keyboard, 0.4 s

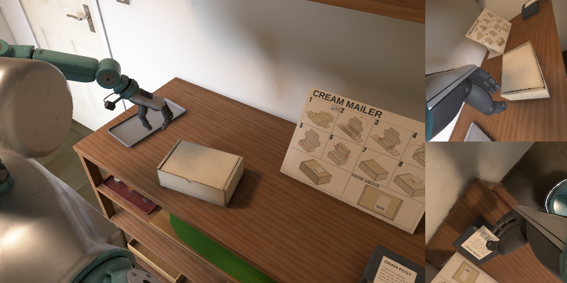R 361 757 291, 57 28 77, -15 96 -24, 20, tips 15 29 124, 21 64 125, 4 65 125. L -199 668 808, 1 100 0, -99 1 -12, 30, tips 15 -24 124, 21 -69 125, 4 -70 125. Base. Camera 847, -2 68 74, 100 3 0

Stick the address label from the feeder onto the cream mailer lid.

R> d2 f1 w4 x5 index 0 -2 0 middle -1 0 0
